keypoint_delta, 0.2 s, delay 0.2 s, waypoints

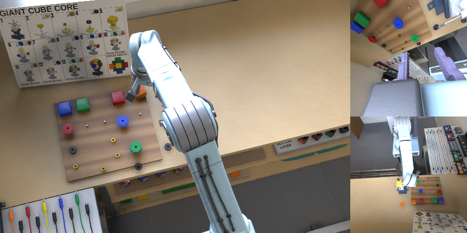R -43 1097 558, -11 98 -17, 99 9 -12, 49. Base. Camera 1336, 6 92 40, 100 -6 0

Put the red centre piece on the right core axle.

R457532502486493499481496477 B500499500
